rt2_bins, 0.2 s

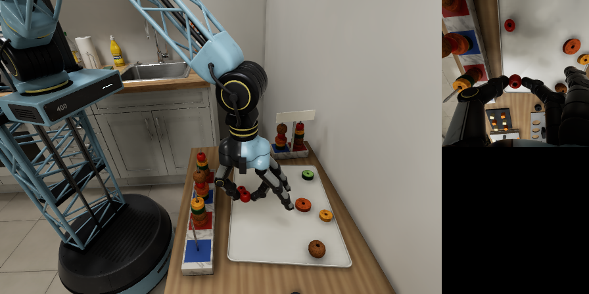R 805 -112 119, 1 0 -100, 97 22 1, 23, tips 0 -25 175, 30 103 172, 0 22 177, -30 104 172. Camera 922 -511 546, -33 76 -56, 93 35 -7

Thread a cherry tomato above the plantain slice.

0 103 117 152 128 128 136 241 128 128 128 128 125 129 128 128 128 128 126 129
